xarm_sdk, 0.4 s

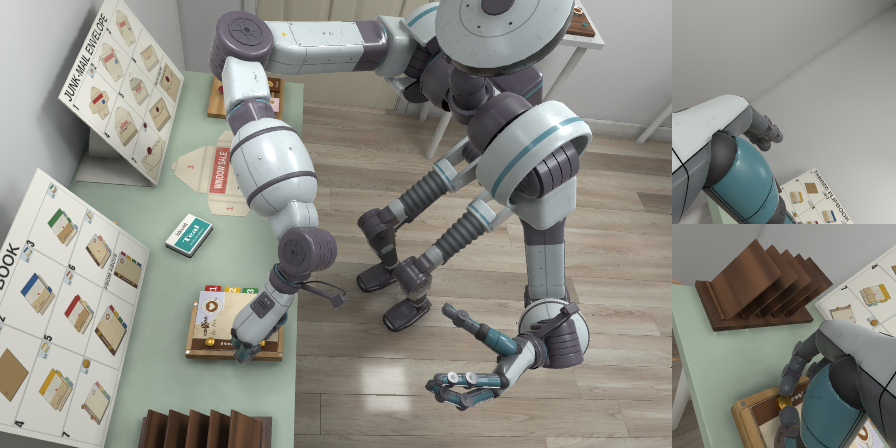R 753 197 832, 1 -1 -100, 99 16 1, 2, tips 19 40 133, 31 70 136, 9 55 90. L 515 418 1033, 65 -76 8, -75 -65 -13, 119, tips 21 13 152, 30 -130 154, 6 -130 154. Base. Camera 928 509 1773, -41 -42 -81, -84 52 15
right.set_servo_cartesian([753.2, 197.4, 831.8, 179.7, 0.4, 99.4])
right.set_gripper_position(13)
right.move_thumb(19.4, 40.4, 133.2)
right.move_index(30.7, 70.4, 135.8)
right.move_middle(8.8, 54.9, 90.1)
left.set_servo_cartesian([515.4, 418.3, 1032.8, -59.7, -81.0, -169.6])
left.set_gripper_position(850)
left.move_thumb(21.4, 13.5, 151.9)
left.move_index(29.9, -129.6, 153.6)
left.move_middle(5.8, -130.1, 154.5)
base.move(0.0, 0.0, 0.0)

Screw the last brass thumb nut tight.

right.set_servo_cartesian([752.8, 197.7, 831.0, 179.7, 0.5, 99.5])
right.set_gripper_position(28)
right.move_thumb(25.8, 38.0, 133.1)
right.move_index(26.5, 72.6, 135.7)
right.move_middle(8.8, 54.9, 89.5)
left.set_servo_cartesian([515.4, 418.4, 1032.8, -59.7, -81.0, -169.6])
